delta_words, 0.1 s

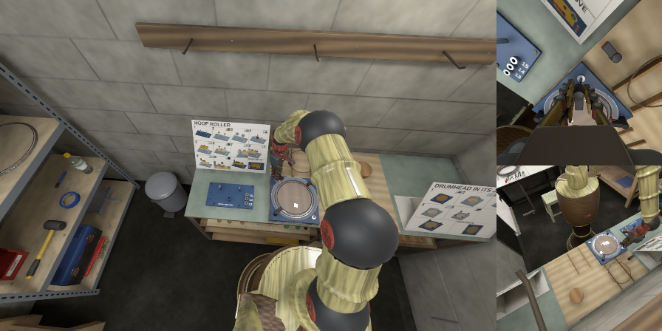R 160 973 502, 5 98 -18, 73 9 68, 20. Base. Camera 1810, 0 87 50, 100 0 0

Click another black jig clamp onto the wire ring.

R down 3 tipaway 0 close 9 B500500500
